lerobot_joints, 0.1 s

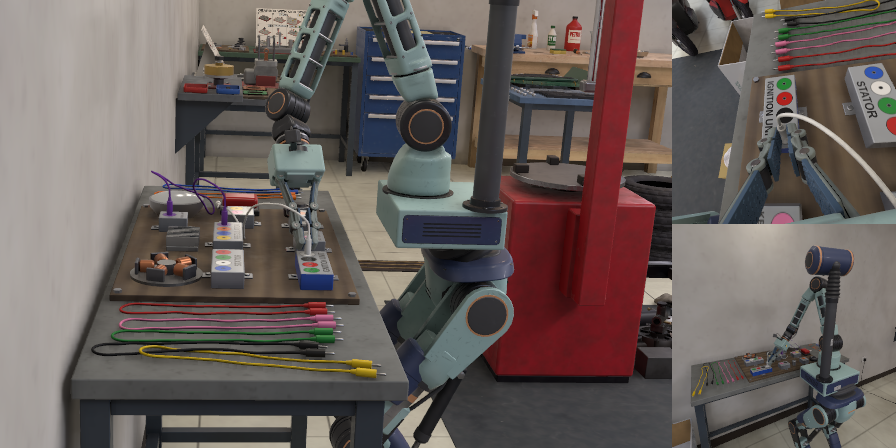R joints 4 17 24 140 70 39 -144, 288 289 69, -11 68 -72, 98 17 2, 11. Torso joints 305. Base. Camera 440 2002 548, -12 -96 -25, -99 11 5
{"j1.pos": 4.0, "j2.pos": 17.1, "j3.pos": 24.4, "j4.pos": 140.3, "j5.pos": 70.3, "j6.pos": 38.6, "j7.pos": -143.8, "grip.pos": 8, "t1.pos": 305.4, "forward.pos": 0.0, "left.pos": 0.0, "turn_left.pos": 0.0}

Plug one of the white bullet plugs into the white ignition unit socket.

{"j1.pos": 3.9, "j2.pos": 16.8, "j3.pos": 24.4, "j4.pos": 140.4, "j5.pos": 70.1, "j6.pos": 38.5, "j7.pos": -143.6, "grip.pos": 19, "t1.pos": 305.7, "forward.pos": -0.1, "left.pos": -0.1, "turn_left.pos": 0.0}
